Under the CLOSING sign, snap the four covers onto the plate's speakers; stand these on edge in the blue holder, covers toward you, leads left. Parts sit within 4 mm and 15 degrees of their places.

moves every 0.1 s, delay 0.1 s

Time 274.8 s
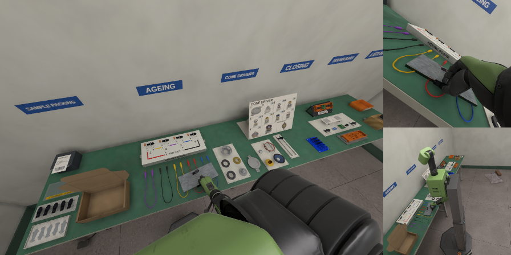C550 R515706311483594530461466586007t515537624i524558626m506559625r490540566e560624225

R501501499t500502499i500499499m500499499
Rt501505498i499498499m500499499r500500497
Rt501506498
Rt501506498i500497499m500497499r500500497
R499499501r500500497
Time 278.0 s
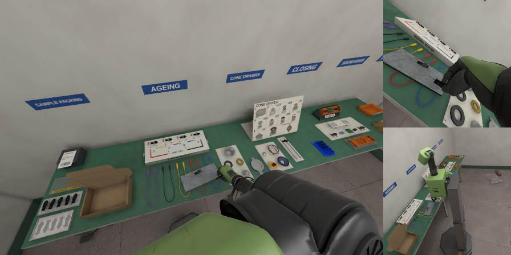C550 R542688317491599514460483590003t515538624i524556625m506556625r490542559e594608238

B500500517
B500500517
B500500516
B500500515
B500500514
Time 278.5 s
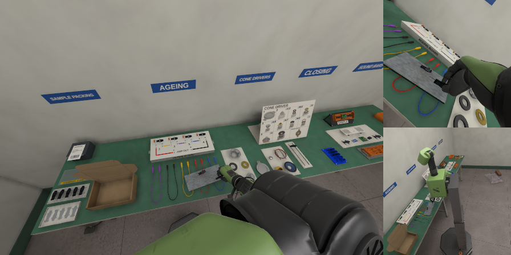C550 R542688317491599514460483590003t515538624i524556625m506556625r490542559e594608238

B500500512
B500500510
B500500508
B500500506
hold
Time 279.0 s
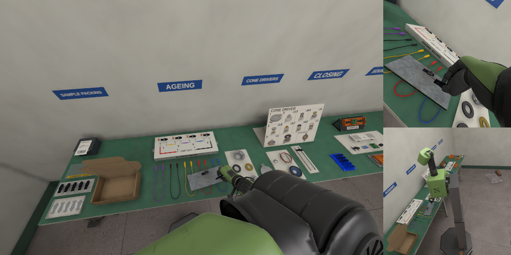C550 R542688317491599514460483590003t515538624i524556625m506556625r490542559e594608238

B500500503
B500500507
B500500515
B500500524
B500500532
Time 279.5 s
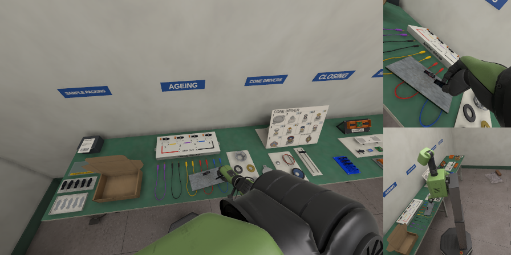C550 R542688317491599515460483590003t515538624i524556625m506556625r490542559e594608238

B500500539
R499499500 B500500545
Rm500498500 B500500551
R499500500 B500500557
Rm500498499 B500500564
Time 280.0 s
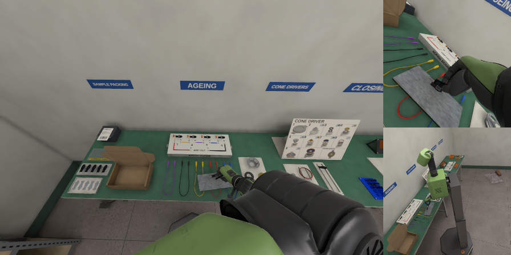C550 R542688317491599514460483590003t515538624i524556625m506556625r490542559e594608238

B500500569
B500500573
B500500576
B500500578
B500500581
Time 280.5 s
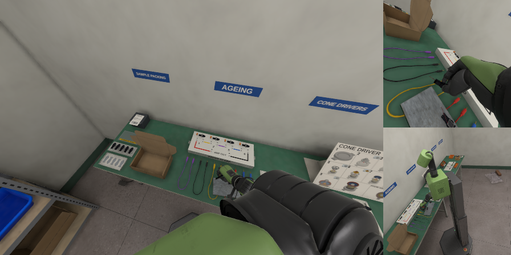C550 R542688317491599515460483590003t515538624i524556625m506556625r490542559e594608237

B500500583
B500500584
B500500584
Rt500506498 B500500584
B500500582
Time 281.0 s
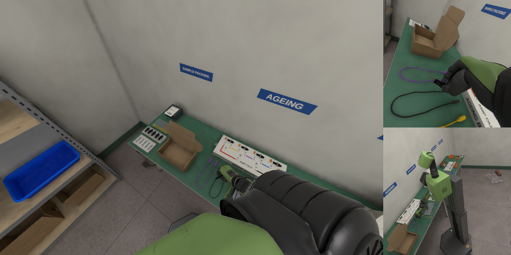C550 R542688317491599514460483590003t515538624i524556625m506556625r490542559e594608237

B500500579
B500500577
B500500574
B500500569
B500500564
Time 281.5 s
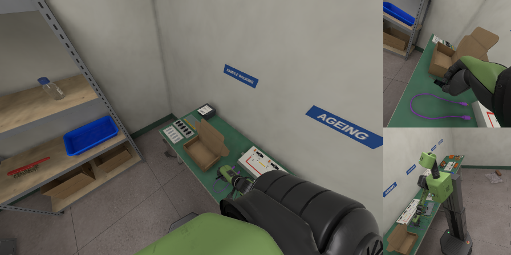C550 R542688317491599514460483590003t515538624i524556625m506557625r490542559e594608237

B500500559
B500500553
B500500546
B500500539
B500500532
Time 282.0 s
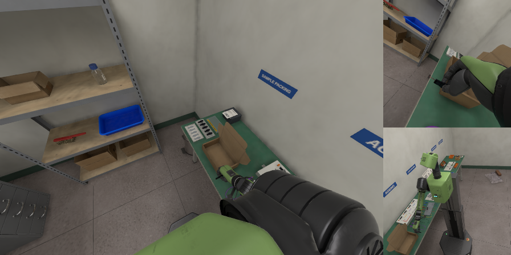C550 R542688317491599514460483590003t515538624i524556625m506557625r490542559e594608237

B500500525
B500500517
R501500500 B500500509
B499500503
B495500500
